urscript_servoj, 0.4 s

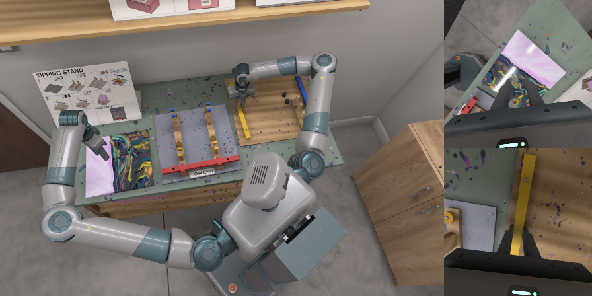R joints 113 56 -121 110 -81 75 76, 559 -349 28, 0 1 -100, -44 -90 0, 23. L joints 114 45 -104 84 106 -95 -32, 659 336 184, 0 0 -100, 94 34 0, 36. Torso joints 606. Base. Camera -43 283 1228, 35 -30 -89, -63 -77 1
servoj([1.9739, 0.9768, -2.1039, 1.9210, -1.4206, 1.3123, 1.3183]) # right
rq_move(209) # right
servoj([1.9881, 0.7795, -1.8124, 1.4698, 1.8549, -1.6567, -0.5621]) # left
rq_move(182) # left
set_torso([0.606])
set_base([0.000, 0.000, 0.0000])

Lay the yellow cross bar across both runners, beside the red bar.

servoj([2.0062, 0.9753, -2.1078, 1.9199, -1.3956, 1.3301, 1.3118]) # right
rq_move(255) # right
